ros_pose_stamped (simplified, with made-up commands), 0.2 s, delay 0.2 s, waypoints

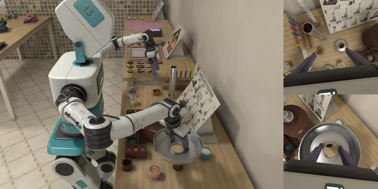R 522 -264 168, 26 22 -94, 66 -75 1, 70. L 459 355 234, 24 0 -97, -14 -99 -3, 128. Base. Camera 336 -1056 910, 1 86 -51, 100 -2 0
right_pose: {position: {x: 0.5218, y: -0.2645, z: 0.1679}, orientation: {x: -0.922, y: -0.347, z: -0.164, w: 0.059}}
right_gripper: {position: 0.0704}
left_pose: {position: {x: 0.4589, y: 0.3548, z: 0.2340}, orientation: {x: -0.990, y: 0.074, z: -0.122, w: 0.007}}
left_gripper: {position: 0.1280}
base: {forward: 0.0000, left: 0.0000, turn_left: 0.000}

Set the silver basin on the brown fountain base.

right_pose: {position: {x: 0.4987, y: -0.1754, z: 0.2090}, orientation: {x: -0.922, y: -0.345, z: -0.168, w: 0.060}}
right_gripper: {position: 0.0605}
left_pose: {position: {x: 0.4587, y: 0.3552, z: 0.2337}, orientation: {x: -0.990, y: 0.074, z: -0.123, w: 0.006}}
base: {forward: -0.0002, left: 0.0000, turn_left: 0.000}
